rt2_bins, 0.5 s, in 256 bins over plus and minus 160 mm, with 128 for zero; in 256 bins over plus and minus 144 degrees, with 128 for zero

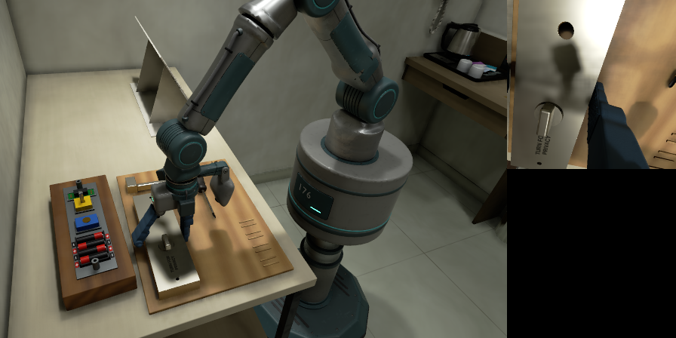R 584 -31 24, 0 0 -100, -97 25 0, 90. Base. Camera 881 483 658, -56 -58 -59, -77 63 11

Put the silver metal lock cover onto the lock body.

0 128 128 128 128 128 128 49 128 128 128
